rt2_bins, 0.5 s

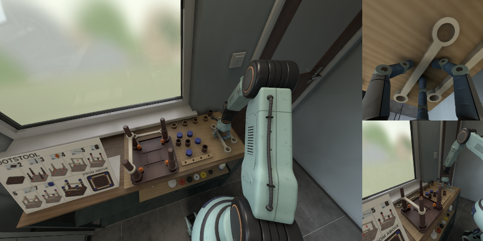R 440 -219 27, -1 0 -100, -1 -100 0, 44, tips 0 -30 147, 26 15 146, -25 15 147. Base. Camera 44 187 743, 63 -19 -75, -29 -96 0

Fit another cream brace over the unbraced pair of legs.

0 128 128 128 128 128 128 185 128 135 130 128 128 128 128 128 128 128 128 128
